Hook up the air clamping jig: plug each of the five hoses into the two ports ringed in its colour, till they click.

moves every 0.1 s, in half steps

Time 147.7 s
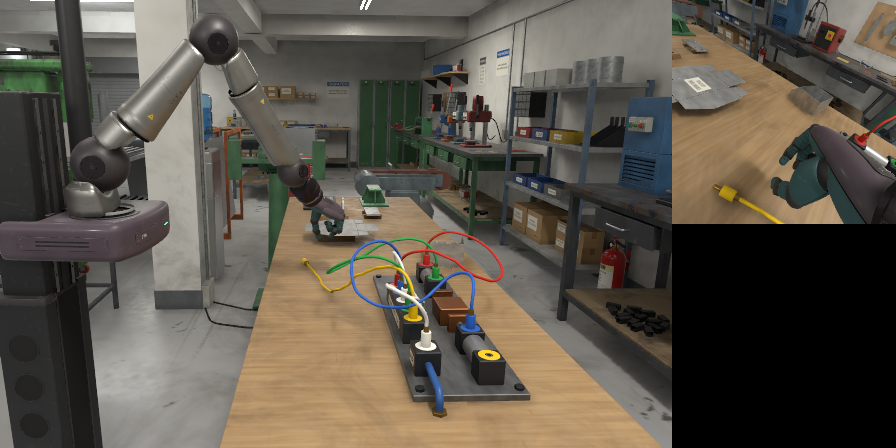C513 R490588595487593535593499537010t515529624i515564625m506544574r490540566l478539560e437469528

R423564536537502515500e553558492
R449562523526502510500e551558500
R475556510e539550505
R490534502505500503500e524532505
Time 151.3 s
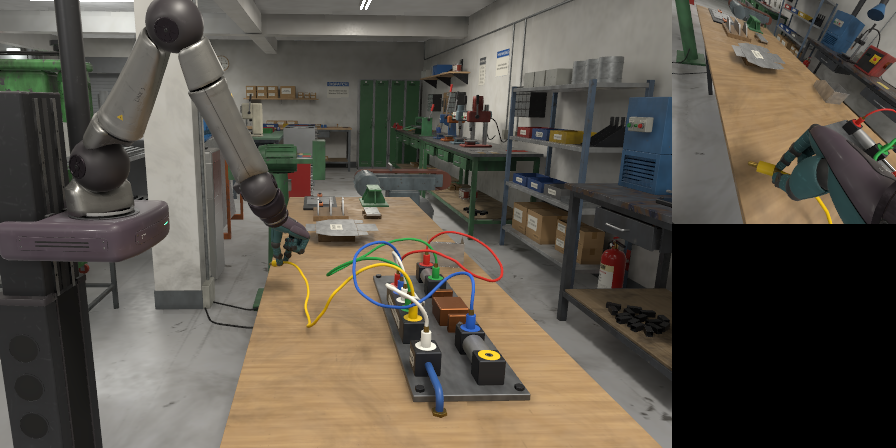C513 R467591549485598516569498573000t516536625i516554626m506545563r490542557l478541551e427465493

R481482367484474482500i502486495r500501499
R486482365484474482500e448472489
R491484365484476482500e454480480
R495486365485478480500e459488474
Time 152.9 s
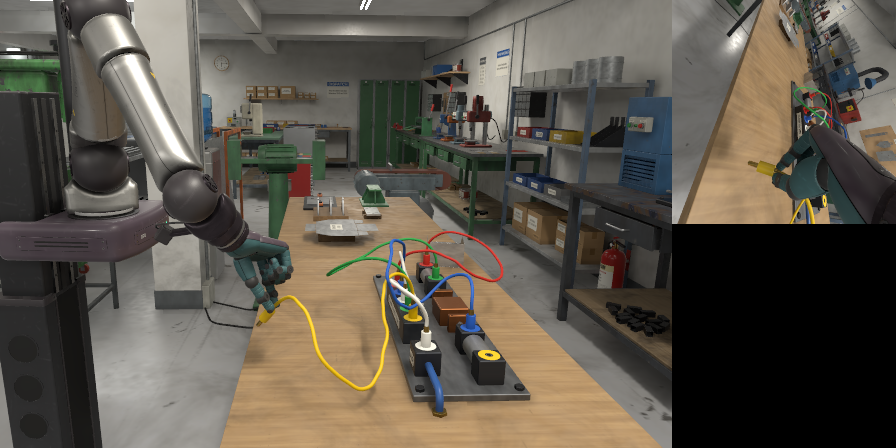C513 R473581456535593489539497592000t515535625i516554626m506544566r490541559l478540553e404465470

R581472403491502476500
R599470423489506477500
R612470442489508477500t501510497i502490497e525536476
R619468459489510477500t501511497i502489497r500501499e527534480
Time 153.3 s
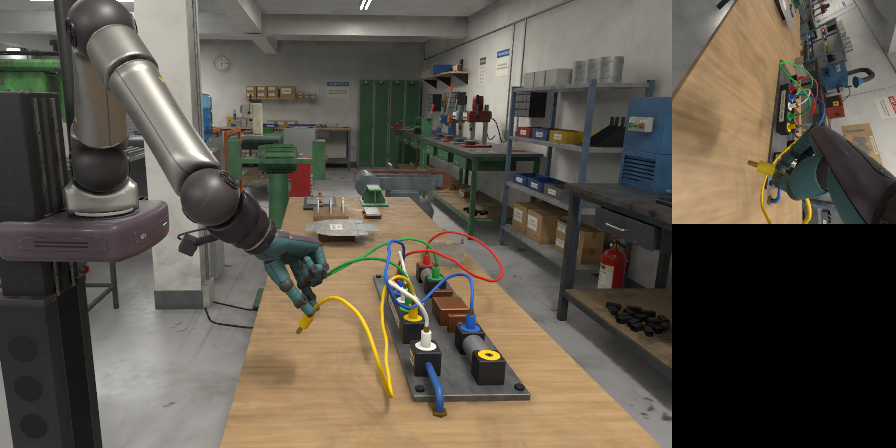C513 R493575439548586482541496591000t515535625i516554626m506544566r490541559l478540553e408472464

R624468472490510475500t501512496i502488496m500501498r500501498l501501499
R626468482490510475500t501514496i502487496
R628470488489512477500t501515495i502486495m500501498r500501498l500501498
R630470493487514476500m500500498e545536499
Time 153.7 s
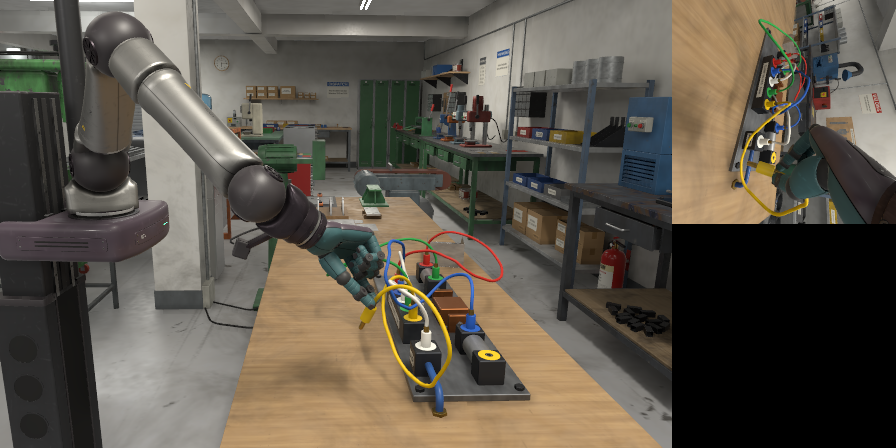C513 R516570435558577473546496589000t516535625i517552626m506545564r490543557l478541552e414478462

R631474496487516476500t501516495i502486495e547540500
R631482504487518476500t500512497i501490497e549546499
R632490512486518478500m500500502r500499501l501500501e556552502
R629506530486518478500
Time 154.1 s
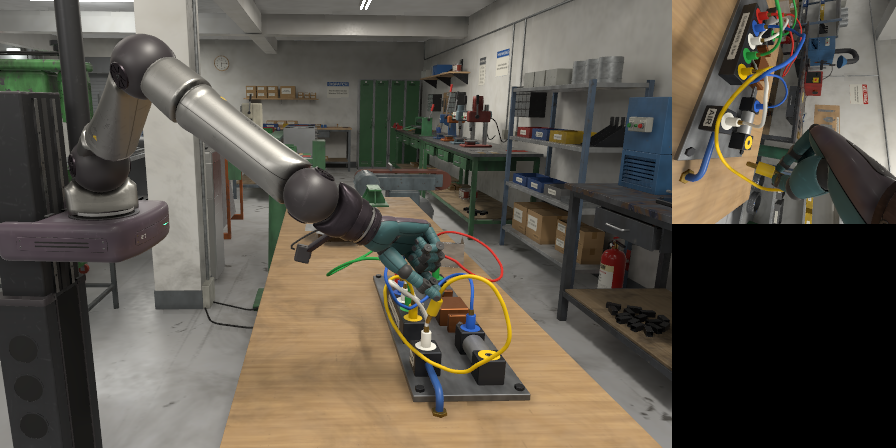C513 R540567435565566461554496584000t515534626i517551626m506545564r490542557l478542552e424486463

R624522546486518478500t501513496i502491497m500500503r500499502l501499502
R608542553488518479500
R586556552488516483500
R554564536490512489500
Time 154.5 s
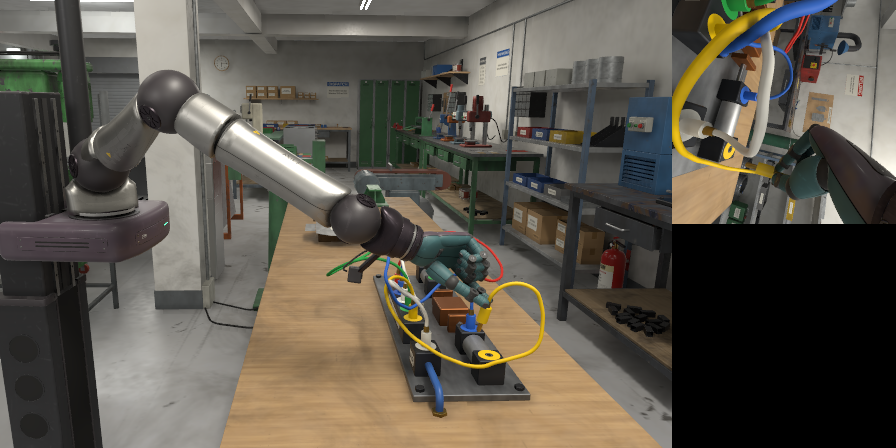C513 R559574442567555450562495578000t515534626i518551626m506545566r490542559l479541553e433499462

R525560523e506582469
R505542509e497558474
R498522504e499530488
Rt500511497i500493498
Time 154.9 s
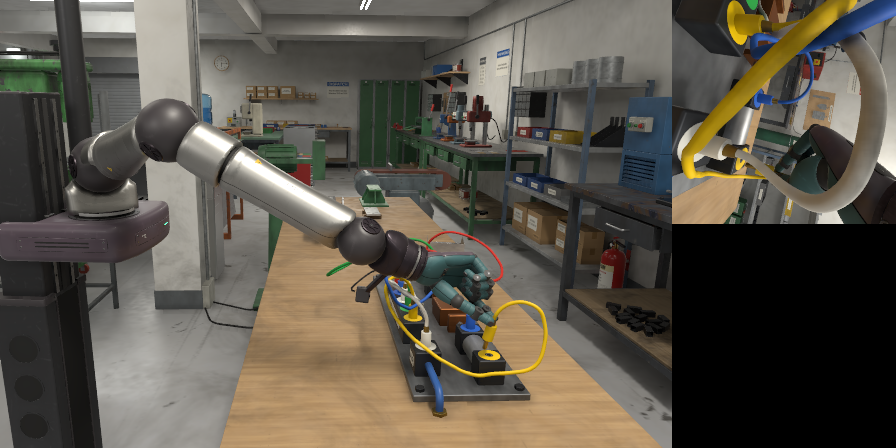C513 R561581444567553448564495577000t515534626i518551626m506545566r490542559l479541553e433510457

Rr500500501
Rl500500501
Rm500499501
hold
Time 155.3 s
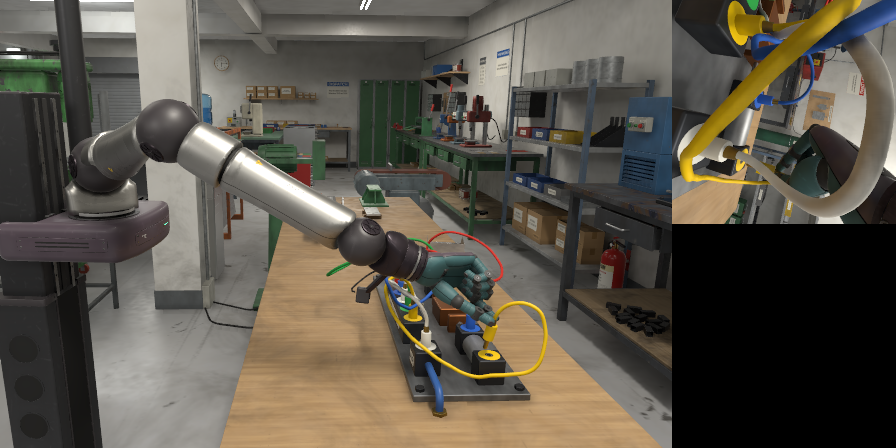C513 R561581444567553448563495577000t515535625i516553626m506544567r490542559l479541554e433510458

hold
R497498505
hold
hold
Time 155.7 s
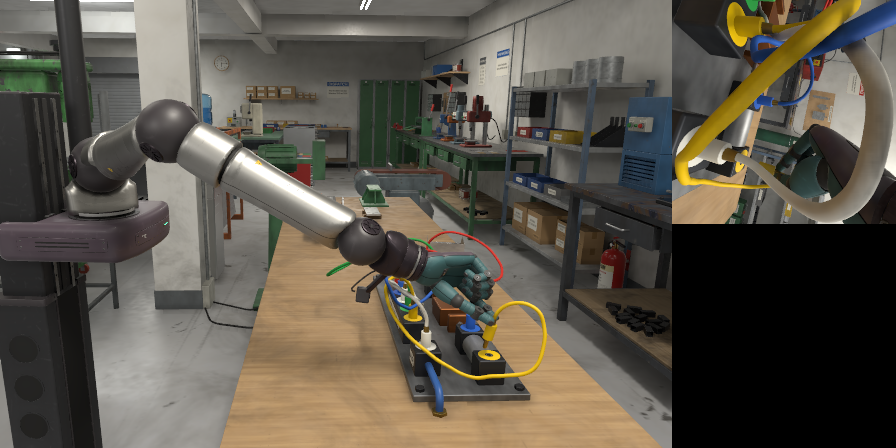C513 R561581444567553448563495577000t515535625i516553626m506544567r490542560l479541554e433510457

hold
hold
hold
hold
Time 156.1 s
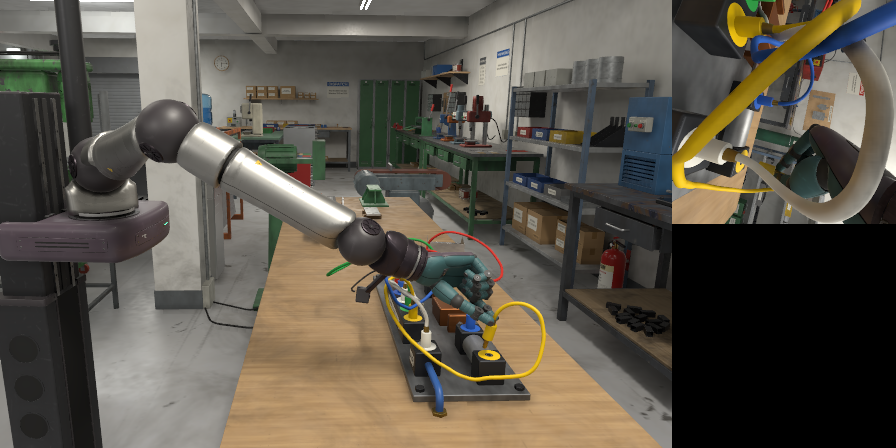C513 R561582444567553448563495577000t515535625i516553626m506544567r490542560l479541554e433510457

hold
hold
hold
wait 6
R497502505497500492500
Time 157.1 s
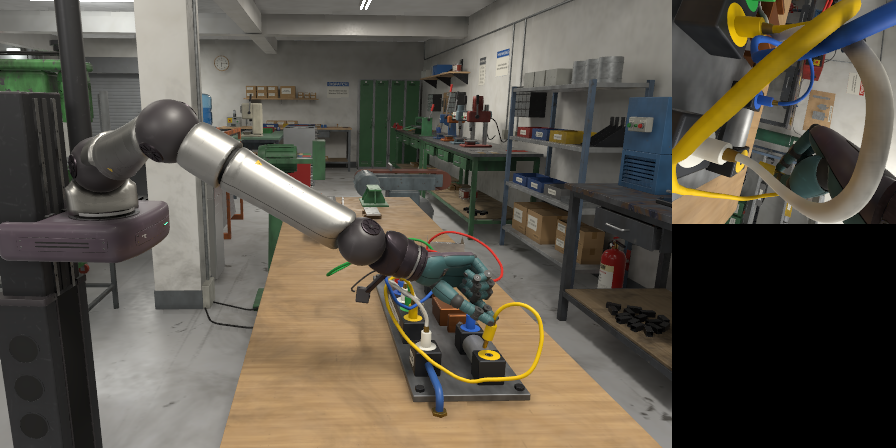C513 R561582444567553448563495577000t515535625i516553626m506544567r490542560l479541554e433510457

R497508512494498484500
R495510511492498479500t501511497
R494504504489500477500t501512497i502490497
R493500501487500476500t501513496m500501499r500500499l500500499
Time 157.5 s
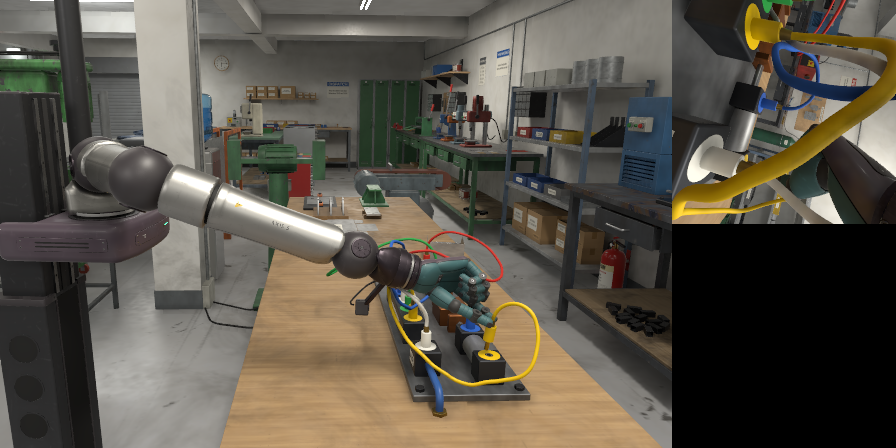C513 R561583446573544447562492578000t515535625i516553626m506544567r490542560l479541554e424533447

R494496495490502480500
R495494496
hold
Rt501510497i501492497
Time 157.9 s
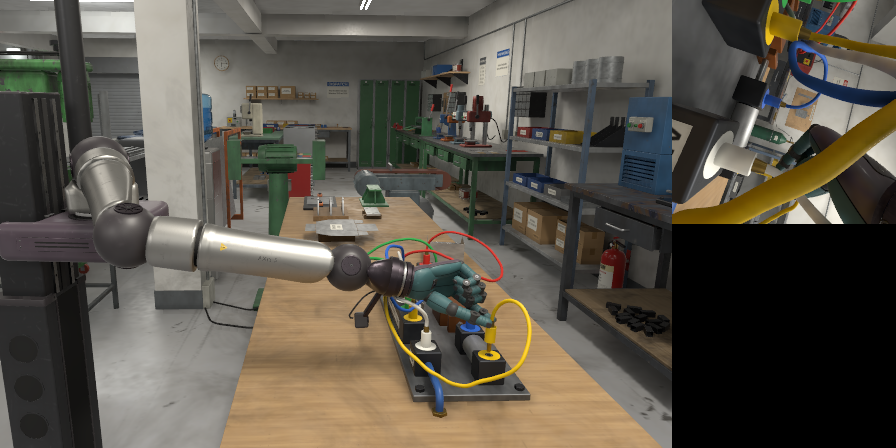C513 R561583445575535445562490578000t515535625i517552626m506545566r490542559l478540553e418550446

hold
Rt500511497l501500501
Rt500512497m500499501r500500501
hold
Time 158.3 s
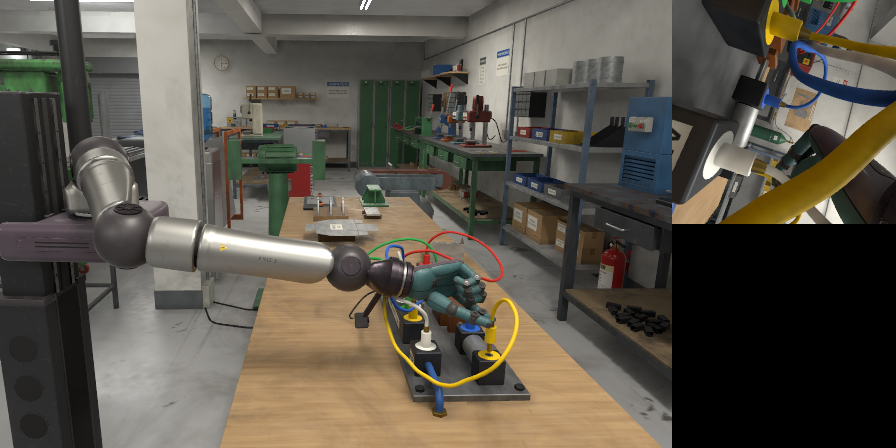C513 R561583445576535445562490578000t515534626i517550625m506544566r490542559l479540554e418550446

hold
hold
hold
hold
R498498504501500498500
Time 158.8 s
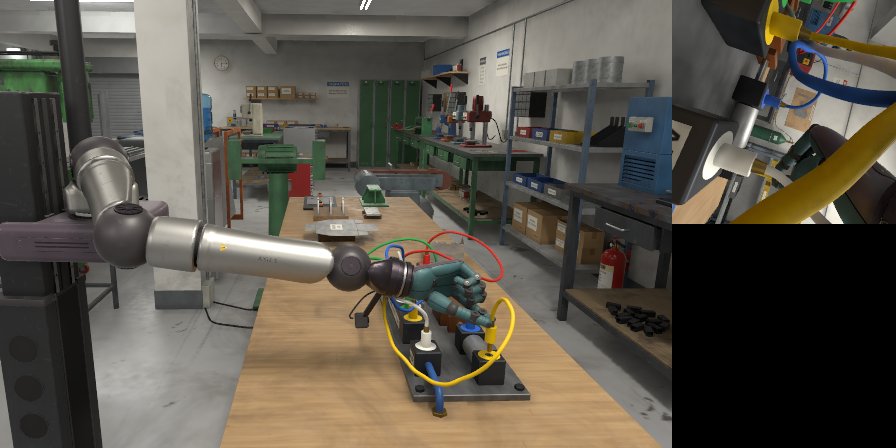C513 R561583445576535445562490578000t515534626i517550625m506544567r490542560l479540554e418550446

R498498504503500499500
R498502504
R498506504
R498512504501500498500
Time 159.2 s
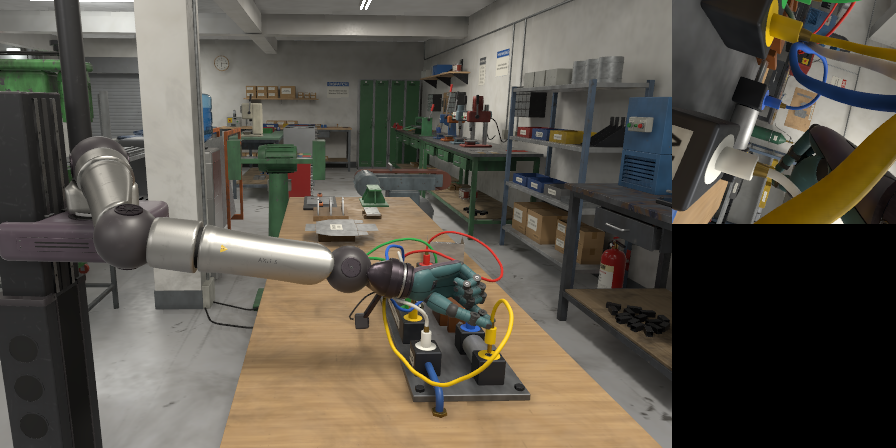C513 R561584446576535445562488578000t515534626i517550625m506544567r490542560l479540554e418551446

R498514504
R497516505500494500500
R497516501500490500500e520424496
R494518495500488500500e531404499
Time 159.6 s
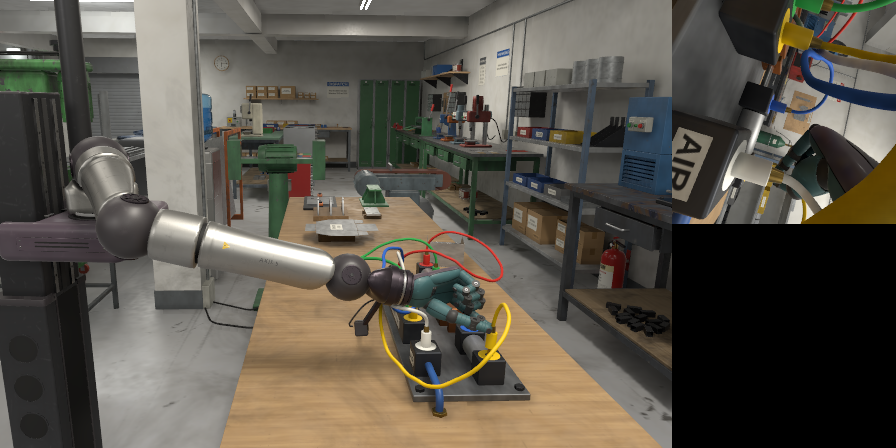C513 R561587446578535448559488580000t513537625i518546624m506544567r490542560l479540554e420547446

R493520488500488500500t502513497i500494498e533408509
R493520488500486500500t503511497i500495498m500501499r499500499l500500499
R494516490500486500500t503510498i500496499
R494518490500486500500t503511497i501493497
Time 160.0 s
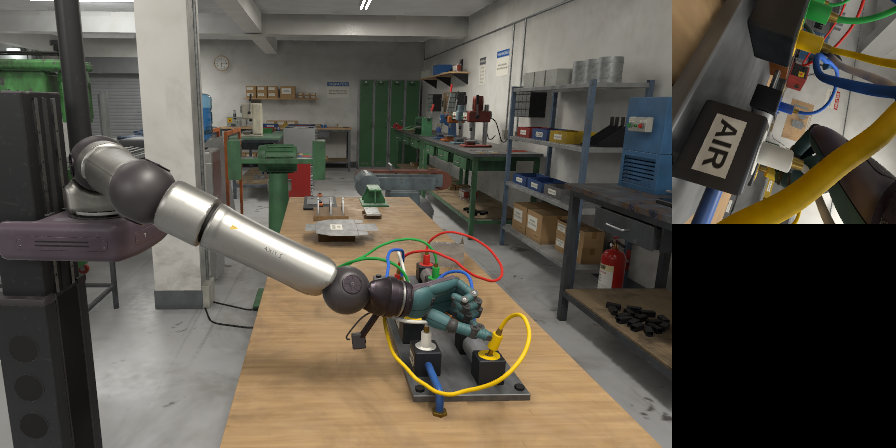C513 R560590445582535455552488584000t512539625i517548625m506545566r490542559l479540553e425533448

R494520490500484500500t503512497i501492497m500500499r500501499l500501499
R493524486498484499500t504513496i502491496m500500498r500501498
R493526486498482499500t504515495i502490496l500501499
R492526483499486497500t504515495i502488495m500500498l500500499
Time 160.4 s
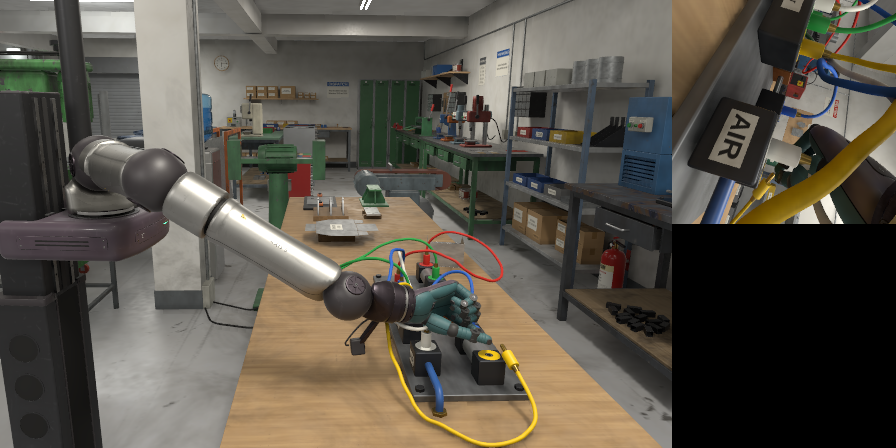C513 R560592446584537461546489588000t513540625i518548625m506545564r490543557l478542552e429529451

R492526483500486496500r500500499l500500499
R492524480
Rr500501499
Rm500501499
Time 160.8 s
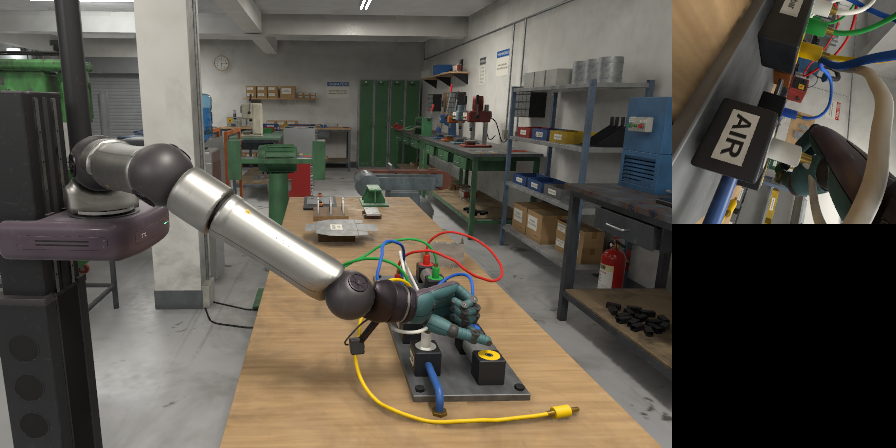C513 R560592446584540463545489589000t512540625i517548625m506545563r490543556l478541551e431528453

hold
hold
hold
hold
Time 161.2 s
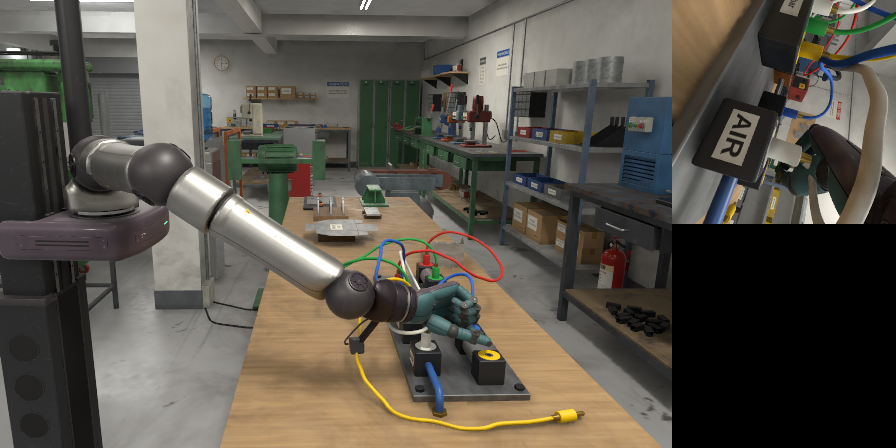C513 R560592446583540462545489589000t512540625i517548625m506545562r490543556l478541551e431527452

hold
hold
hold
hold
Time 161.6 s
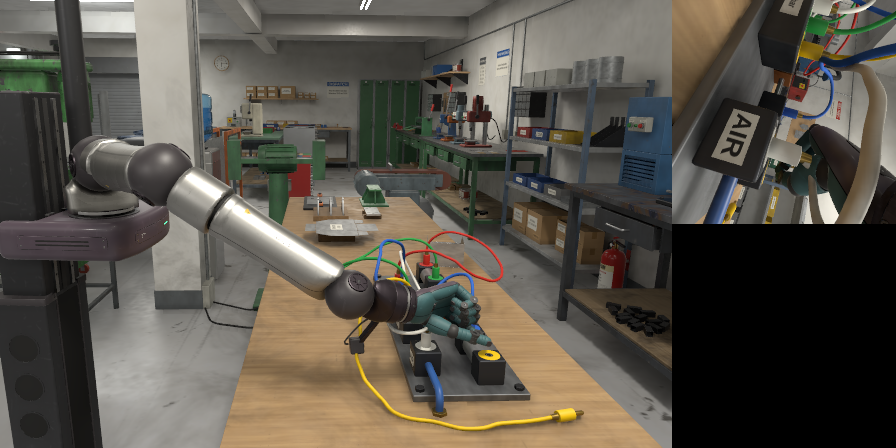C513 R560592446583540462545489589000t512540625i517548625m506545562r490543556l478541551e431527452

hold
hold
hold
hold
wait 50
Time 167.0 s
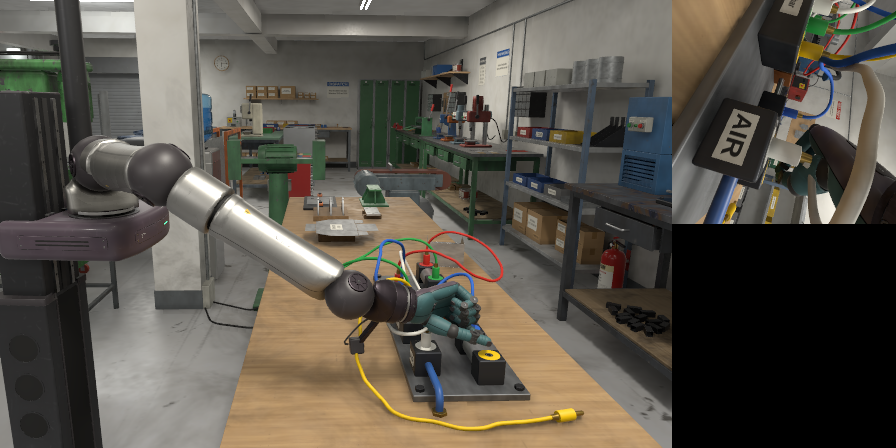C513 R560592446583540462545489588000t512540625i517548625m506545562r490543556l478541551e431527452

hold
hold
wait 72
R495506491499494493500
R499492502499498497500
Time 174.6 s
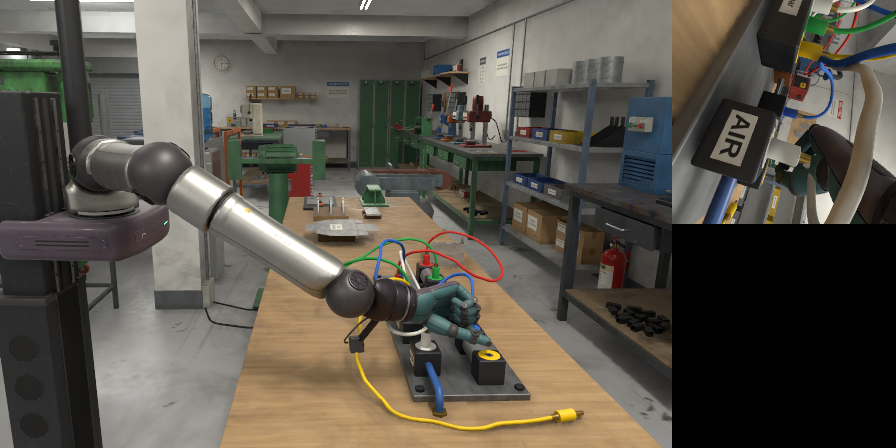C513 R560592446582541461547490588000t512540625i517548625m506545562r490543556l478541551e431527452

R500480504499496497500t504508497i501495498m500499503r500499501l501500501
R496470503t504496499i499508500m500499506r500499503l501498503
R493458501501494494500t503489500i497520502m500498508r500498508l501498505
R491448505t503488500i498517501m500500506r500498507
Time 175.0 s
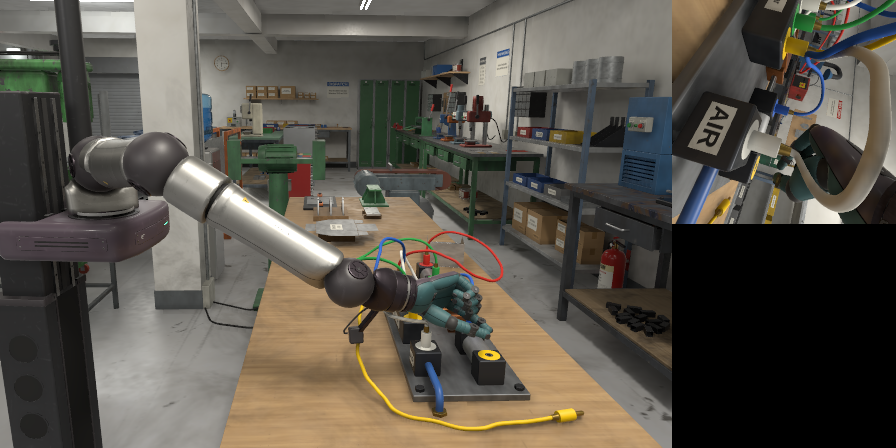C513 R560587445583540462546490588003t515534624i516560626m506544570r490541562l479539555e430523452

R490432506m500501504e483458494
R487424509t500496500m500500502r500499503l500500502e478448494
R482422509m500500502r500500502e476444495
R481428511l500500502e479444499
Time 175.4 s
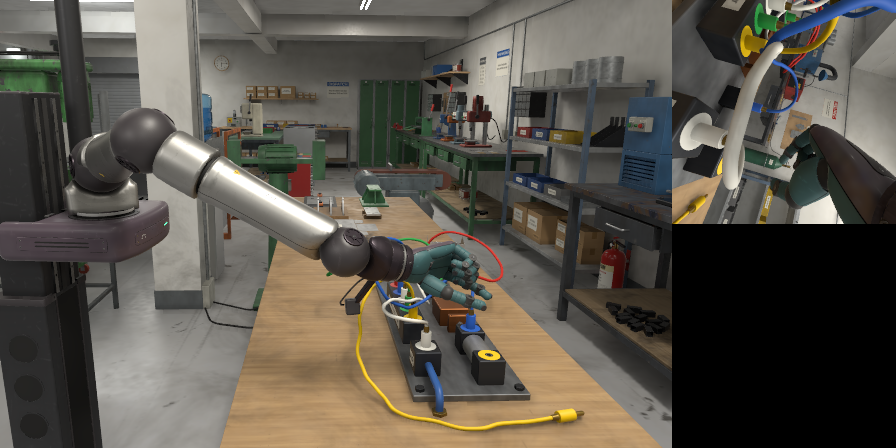C513 R558574447584540462545489589013t515527624i515566626m506544573r490540566l478539558e426514451

R486452507m500500501e485464499
Rm500499501l501500501
Rl501500501
hold
hold
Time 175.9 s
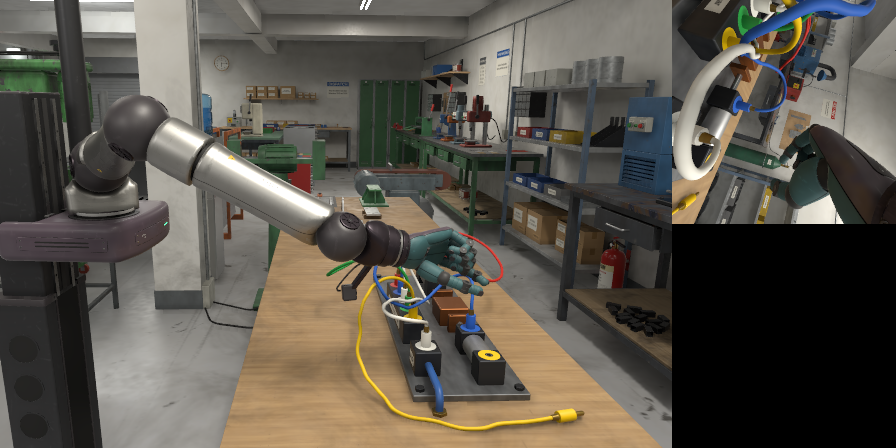C513 R557570448584540463545489589013t515527624i515566626m506543574r490541566l479539559e424509451

hold
B502494500
B504482500
B507469500
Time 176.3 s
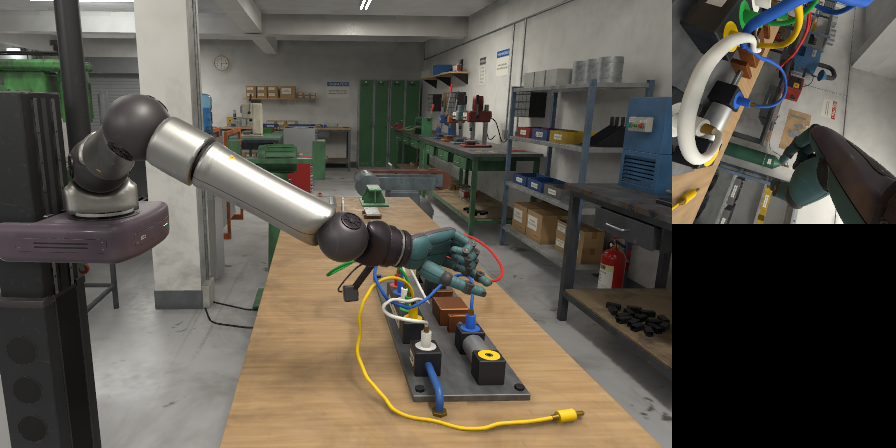C513 R558569444584540462545490589013t515527624i515566626m506543574r490541566l479539559e425509448

B510458500
B512449501
B514442501
B514438501
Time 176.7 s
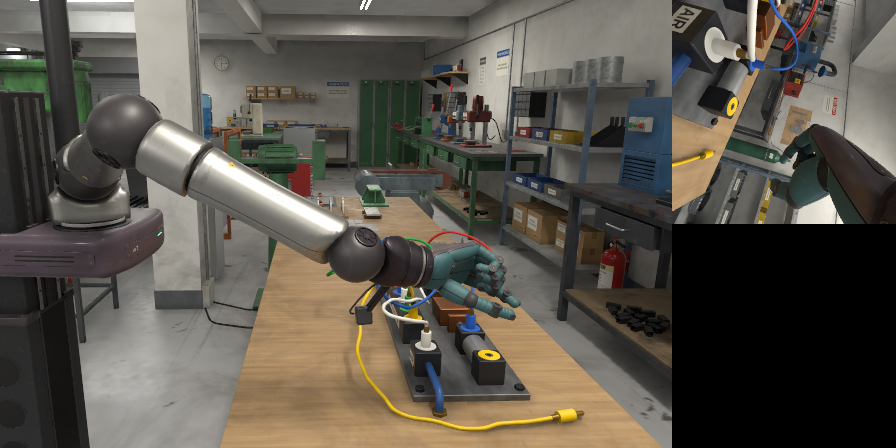C513 R562570424584540463545489589013t515527624i515566626m506543574r490541566l479539559e429509427

B515437500
B514440500
B513444500
B512451501
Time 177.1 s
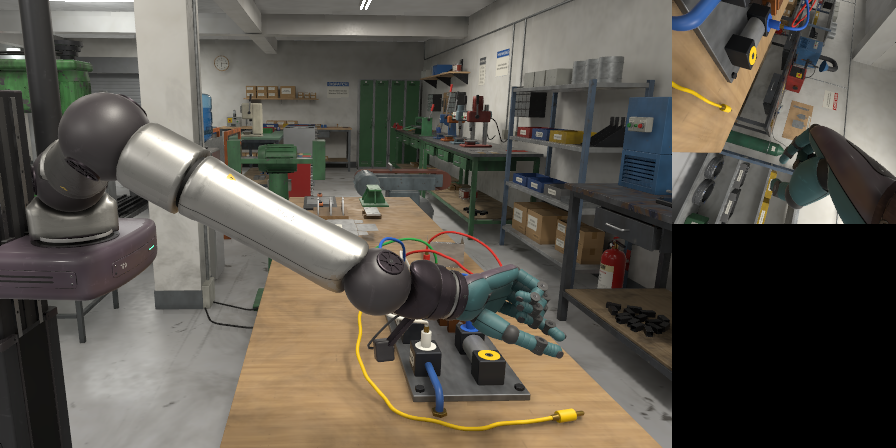C513 R567570395584540463544489589013t515527624i515566626m506543574r490541566l479539559e434509400

B510460501
B507471500
B504483500
hold
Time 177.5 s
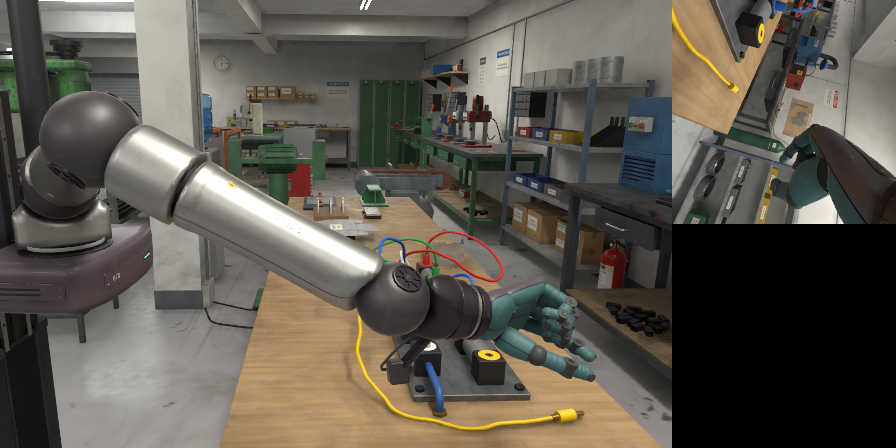C513 R570570384584540463544489589013t515527624i515566626m506543574r490541566l479539559e436509387

hold
hold
hold
hold
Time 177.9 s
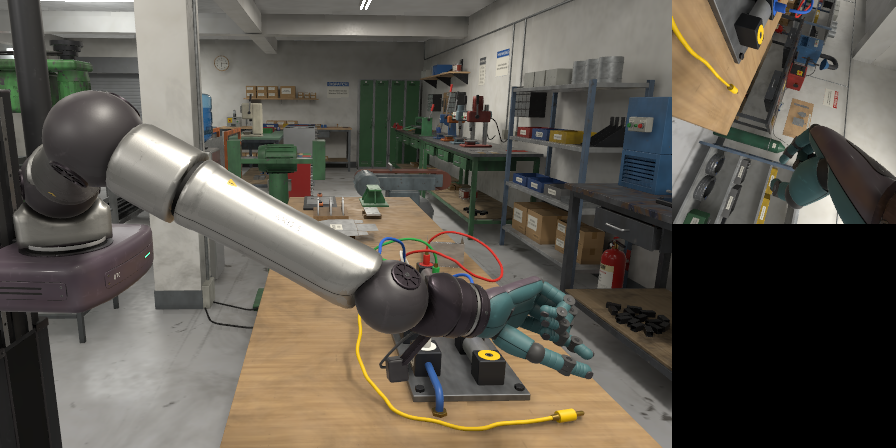C513 R569570385584540463544489589013t515527624i515566626m506543574r490541566l479539559e437509387

hold
hold
hold
R501494512504510506500t500503499i500496499
R505492522507520514500t501507498i501492498m500500499r500500499l500500499
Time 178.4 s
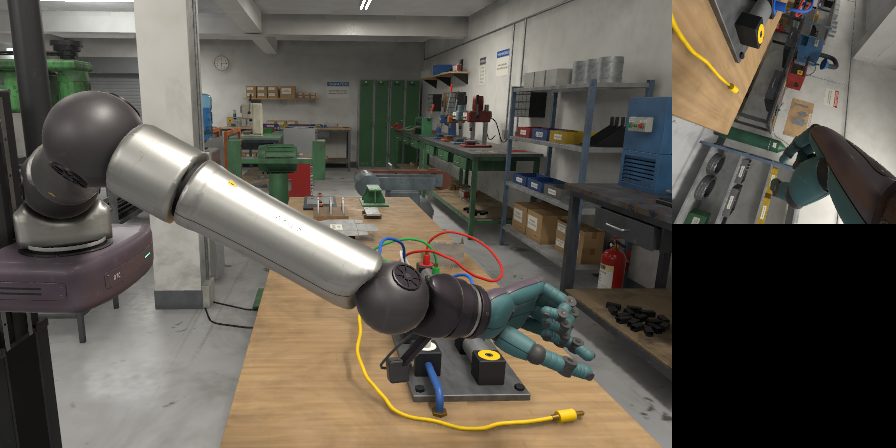C513 R570570385583541462546489588012t515528624i515565626m506543574r490541566l479539559e437509387

R509490533510528520500t500503499i500497499m500501500r500499500l500499500
R511492534514534522500t500505499i500496499m500500499r500500499l500500499
R509490533516536523500t501507499i501494498m500500497r500500497l500500497
R510490531518538522500i501492498l501500497
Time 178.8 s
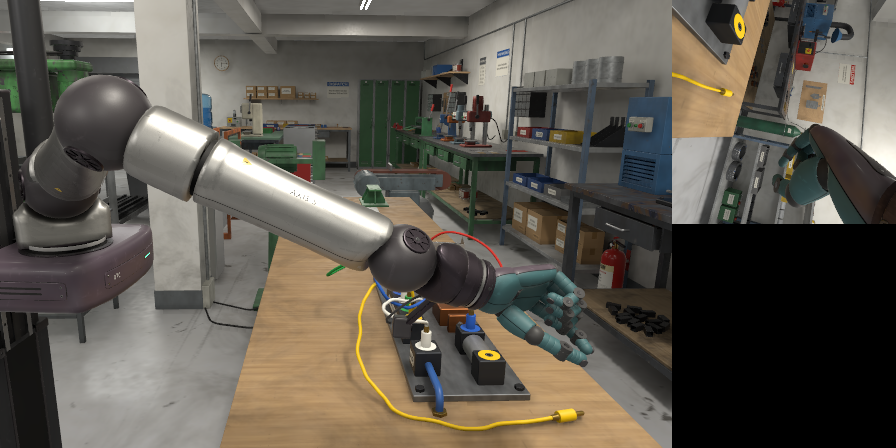C513 R571569389568554451563490577002t516534623i516559624m506544573r490540565l479539558e439505390

R510490531518536522500t500495502i499506502m500500502r500500501l500500502
R510492529519538520500t499492502m500500502l500500502
R510492529520538518500m500500502l500500502
R510494529521538517500m500500501r500500501l500500501
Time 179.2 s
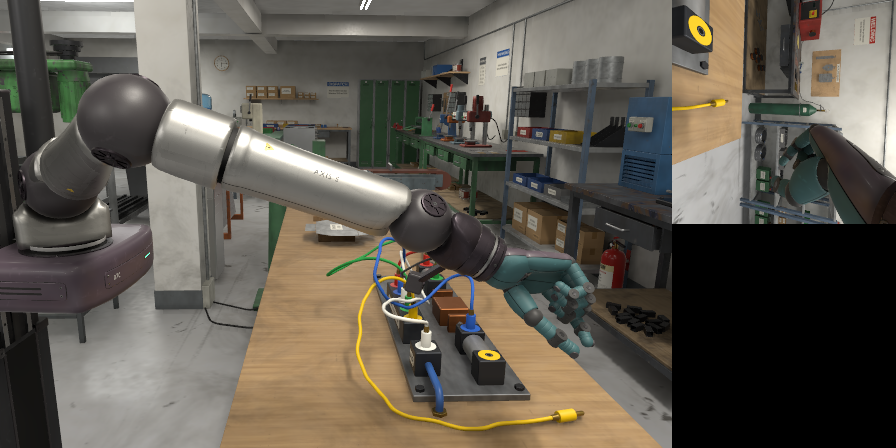C513 R572568394551567445578491561008t515531624i515563626m506544573r490540565l479539559e443504394

R509498527522536515500
R510502525524536516500
R510504525524538514500
R509506524525538512500
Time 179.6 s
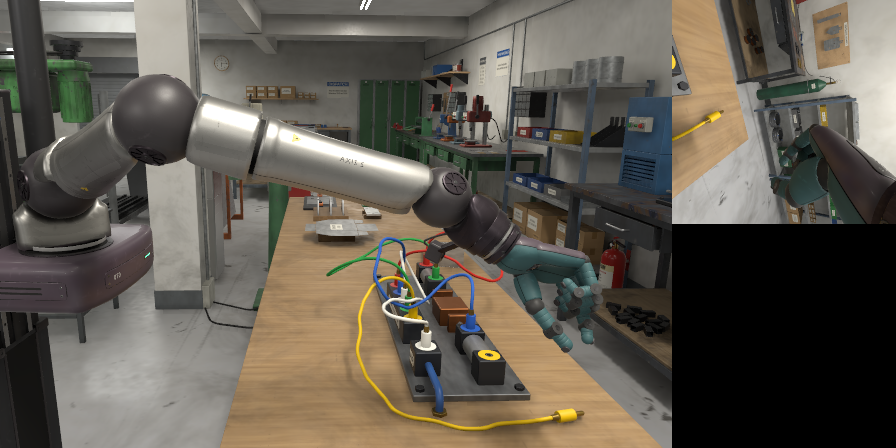C513 R574569399528580447592492538010t515529624i515564626m506544574r490540566l478539559e450504401

R508508521527538508500
R507510519525536508500
R507512519526536506500e533524529
R507514519527538504500e531526528
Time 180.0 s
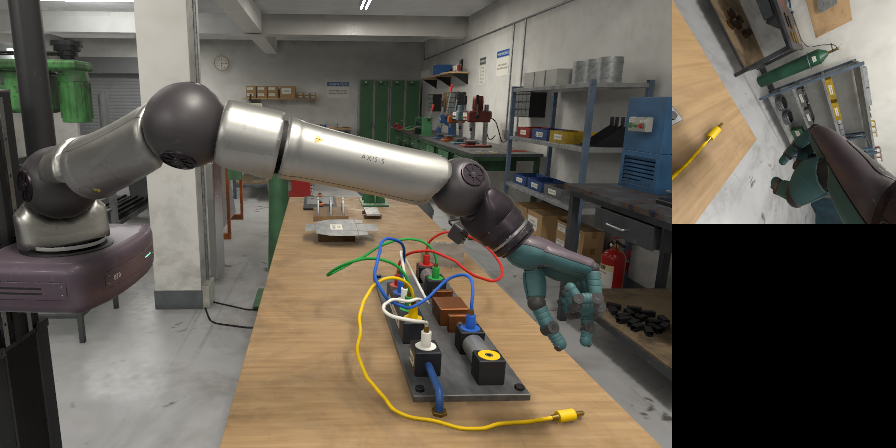C513 R575572403512589456599493514010t515529624i515564626m506544574r490540566l478539559e456507406

R508514517528538502500e527528526
R507516514528538502500
R505516513527536499500
R503516512528536498500
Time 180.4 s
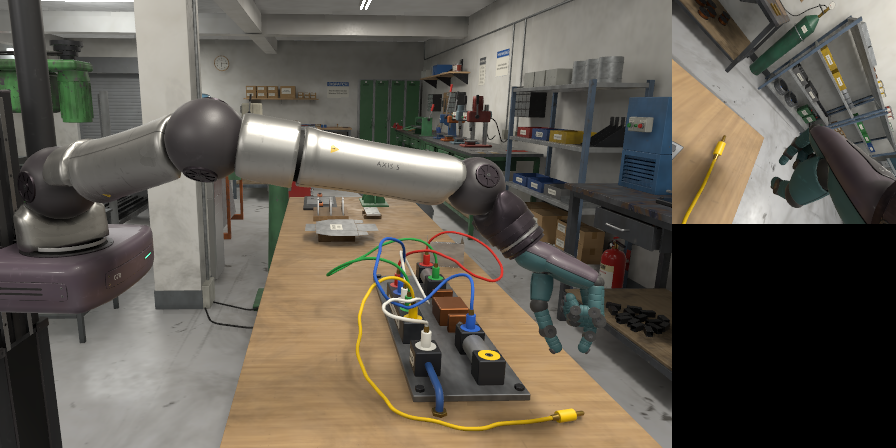C513 R576575406503595469600494493010t515529624i515564626m506544574r490540566l478539559e460511411

R503518512527538495500
R503520512527538495500
R503518512526538492500
R501518512526536492500
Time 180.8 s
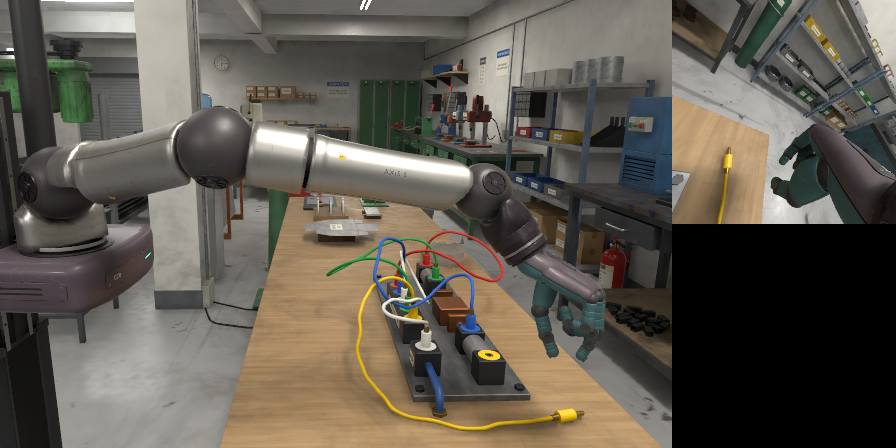C513 R577579409500599487594495466010t515529624i515564626m506544574r490540566l478539559e462513414

R500520509527536491500
R499520511526538488500
R499520511524538487500e503514499
R499520511523538484500
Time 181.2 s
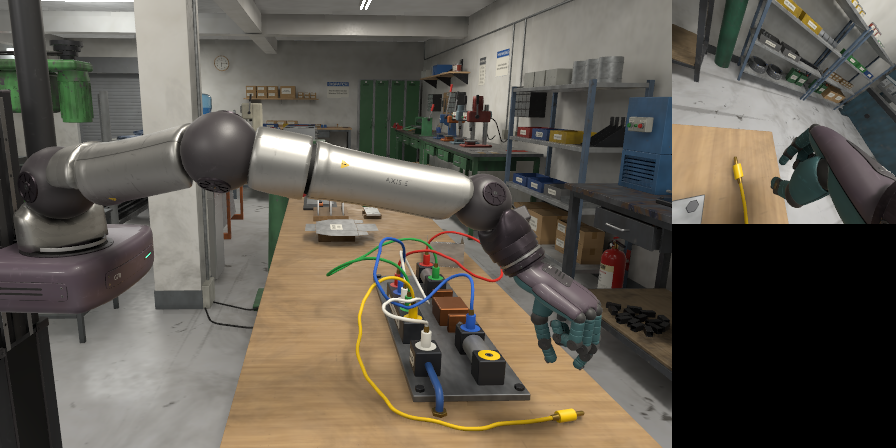C513 R578583411506600502583496444010t515529624i515564626m506544574r490540566l478539559e463515414

R499522511523538484500
R499520511522538482500
R498520513520538481500
R496520514518536480500
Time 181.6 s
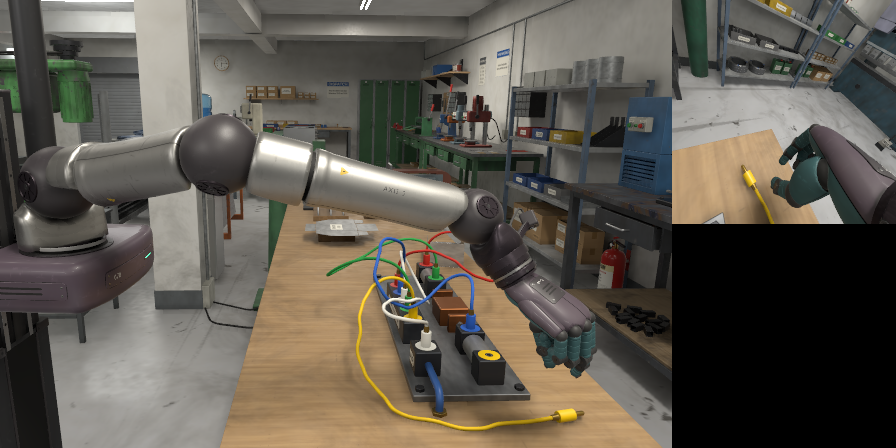C513 R578586413516598512570497428010t515529624i515564626m506544574r490540566l478539559e463515413

R497522512517536479500
R497522512517538479500e505506504
R498522513516538476500
R496524514516538476500
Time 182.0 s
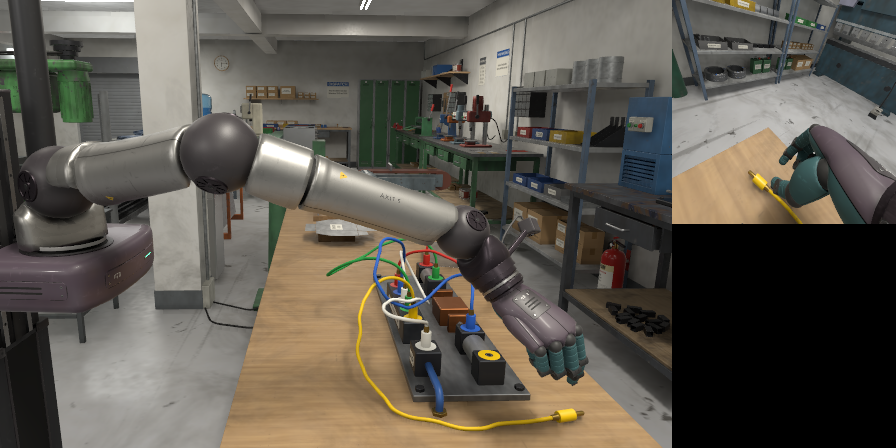C513 R579590416532593517551498414010t515529624i515564626m506544574r490540566l478539559e463515414

R497528512514538476500
R497534512511536477500
R496542509507528481500
R496544505504518486500
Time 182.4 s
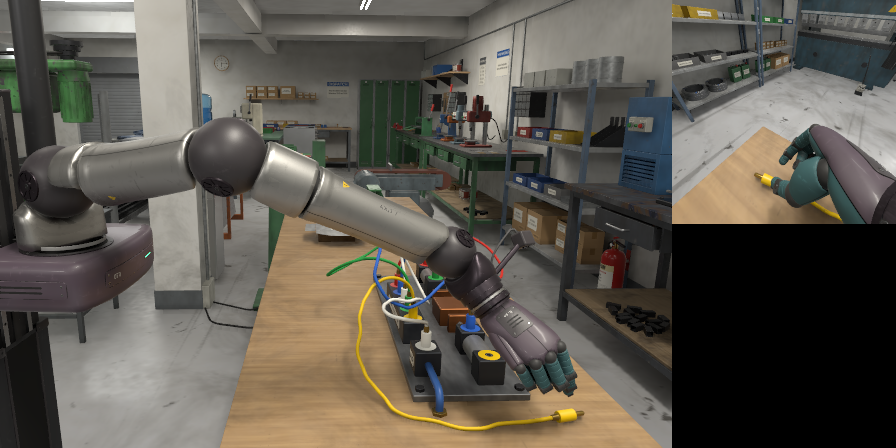C513 R579596418550585514529499404010t515529624i515564626m506544574r490540566l478539559e465517417

R497530501503510493500
R498514499
hold
hold
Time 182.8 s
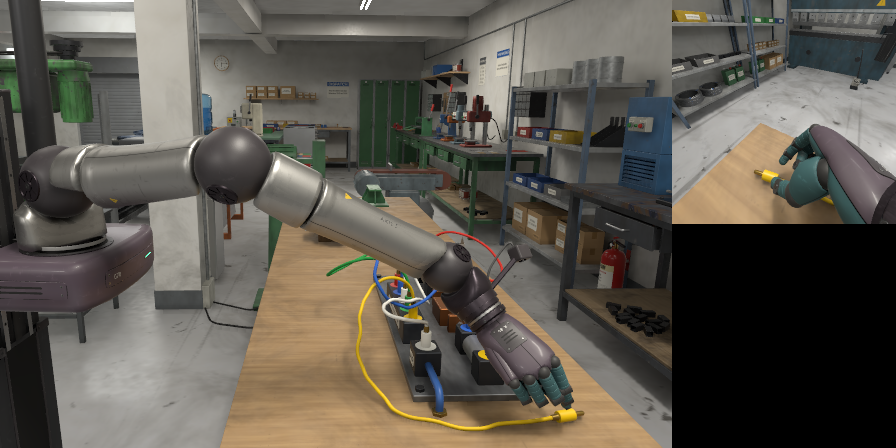C513 R579601418553583513524500403010t515529624i515564626m506544574r490540566l478539559e466519418

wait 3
R498498499
hold
hold
R498498499
hold
hold
R494520499499500502500
R491540500e505530503
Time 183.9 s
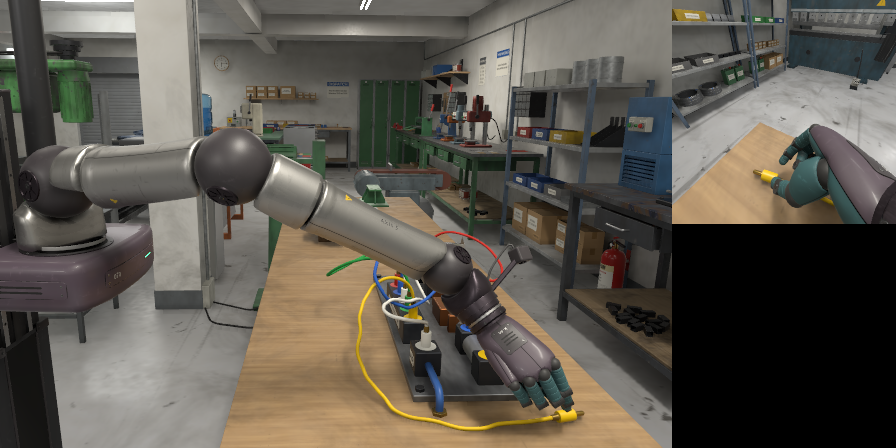C513 R579602418553584513524500403010t515529624i515564626m506544574r490540566l478539559e466519418

R493548501
R496536500t500506500i501494500
R497520501
Ri501493500
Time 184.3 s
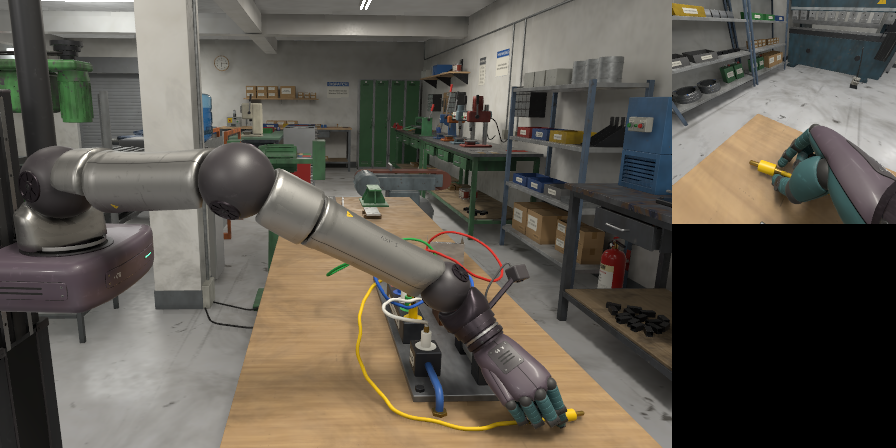C513 R579609418553584513524500403002t515534624i516559626m506544574r490540566l478539559e467524418

R497502501t500505500i500494500
Ri500494500
Rt499505500i500497500
Rt499504499i501494498
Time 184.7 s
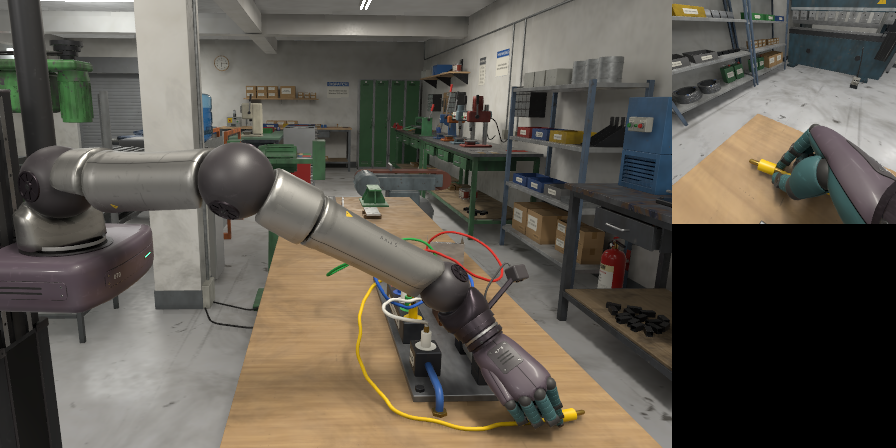C513 R578608418553584513524500403000t516536625i516556627m506544574r490540566l478539559e467524418

Rt500508497i502490496m500500497r500500498l501500498
Rt500515495i503483494r500500497
Rm500500497l501501497
R498498499m500500497r500500497
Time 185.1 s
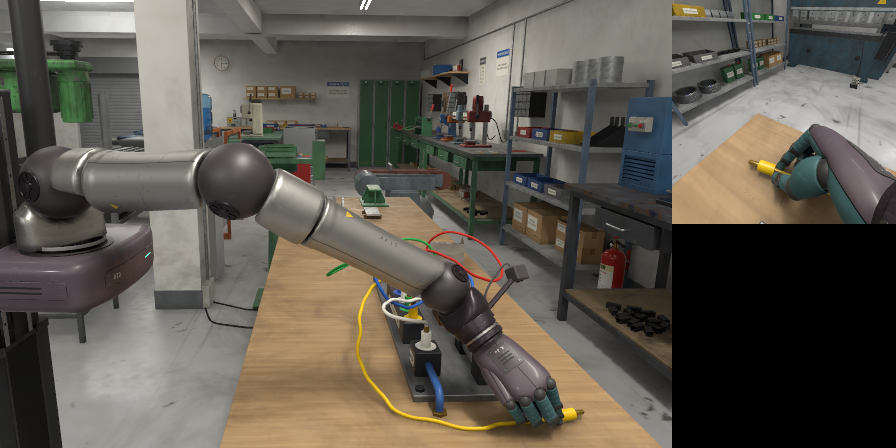C513 R578609418553584513524500403000t516536625i516554626m506544571r490540563l479540557e467524418

R498484499499496502500m500500497r500500497l501500498
R500468500497490505500m500500497r500500497l500500498
R500456500495478511500t500511497i502489497m500500497r500500497l500500498
R499454502494468517500t499508498i501492498m500500497r500500497l500500498
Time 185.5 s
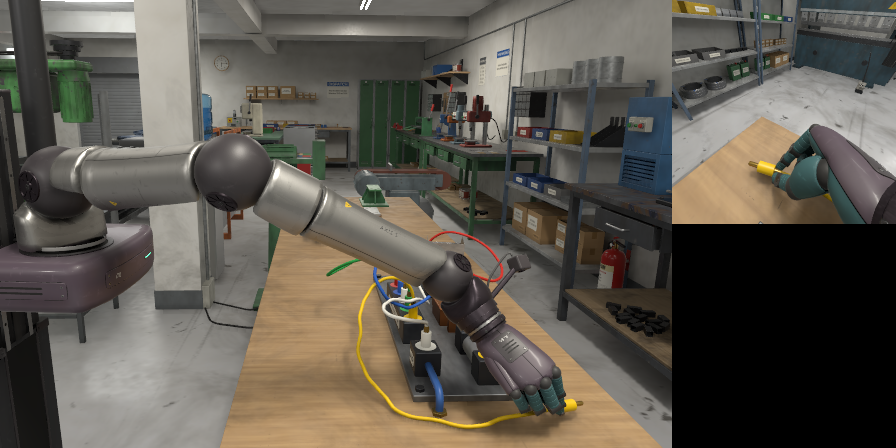C513 R579604418548586516532499405000t516535625i517554626m506544567r490540560l479540554e466521417

R497462501491462518500m500501498r500501498l500501499
R498466504491458520500t500509497i501491497e486492478
R497472505489458519500r499502500
R499472506489458519500
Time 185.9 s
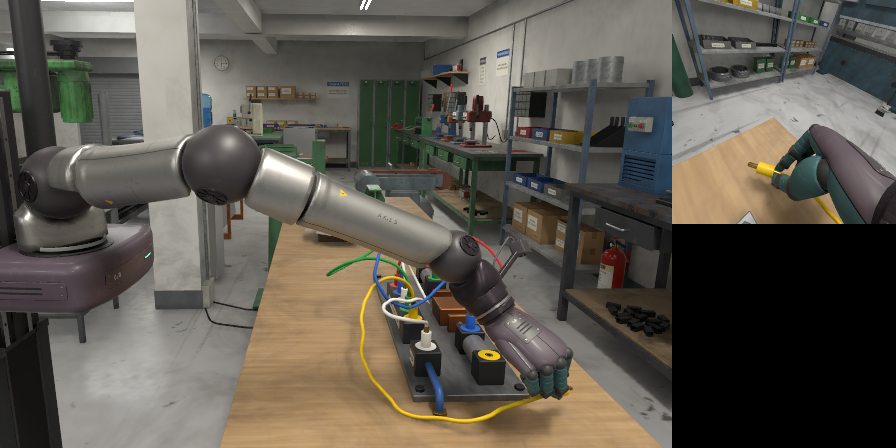C513 R578598419532593520555499417000t515534625i517552626m506545566r490541559l479541553e463518414

R498474508488458516500
R497472507486458515500t500512497i501493498m500499501
R493474510484458515500
R495474511482458514500
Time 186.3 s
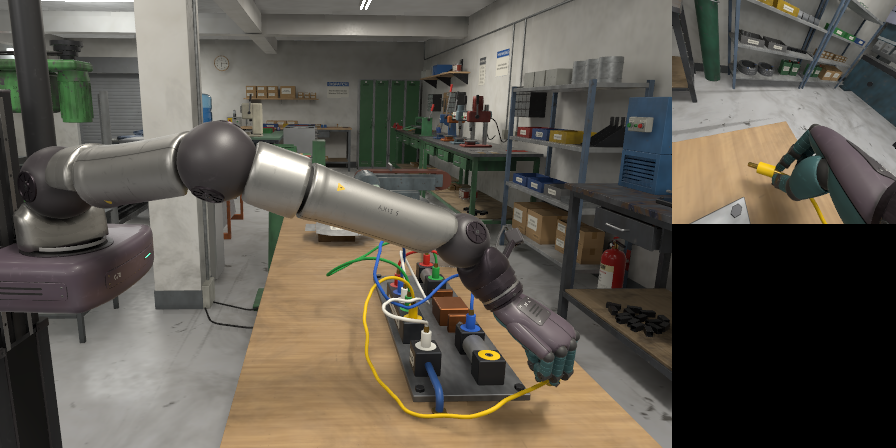C513 R577594420518597518575499433000t515534625i516553626m506544566r490542559l478541553e462517412

R494474513481458513500
R494474513481458513500
R494474513480458510500e501502498
R494476513480458510500e499506497
